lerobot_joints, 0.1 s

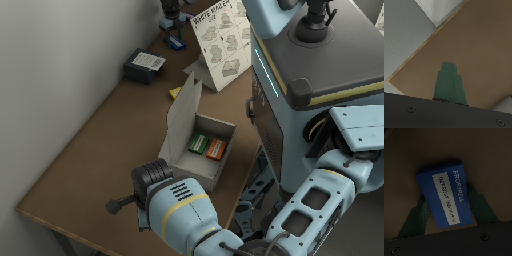R joints 90 91 -119 68 111 -61 31, 232 -713 14, -4 11 -99, -88 -47 -2, 53. L joints 105 45 -106 112 -100 74 -111, 449 203 149, 17 0 -99, 0 -100 0, 0. Torso joints 511. Base. Camera 415 632 1015, -13 -63 -76, -98 18 1
{"right_j1.pos": 90.3, "right_j2.pos": 91.4, "right_j3.pos": -118.6, "right_j4.pos": 67.8, "right_j5.pos": 111.3, "right_j6.pos": -60.6, "right_j7.pos": 30.9, "right_grip.pos": 48, "left_j1.pos": 105.0, "left_j2.pos": 44.7, "left_j3.pos": -106.1, "left_j4.pos": 111.9, "left_j5.pos": -100.1, "left_j6.pos": 73.5, "left_j7.pos": -110.9, "left_grip.pos": 0, "t1.pos": 511.0, "forward.pos": 0.0, "left.pos": 0.0, "turn_left.pos": 0.0}

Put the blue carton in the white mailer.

{"right_j1.pos": 91.1, "right_j2.pos": 92.5, "right_j3.pos": -117.3, "right_j4.pos": 68.8, "right_j5.pos": 109.7, "right_j6.pos": -62.3, "right_j7.pos": 31.6, "right_grip.pos": 43, "left_j1.pos": 105.0, "left_j2.pos": 45.3, "left_j3.pos": -106.1, "left_j4.pos": 112.0, "left_j5.pos": -100.1, "left_j6.pos": 73.5, "left_j7.pos": -111.3, "left_grip.pos": 0, "t1.pos": 511.0, "forward.pos": -0.1, "left.pos": 0.0, "turn_left.pos": 0.0}
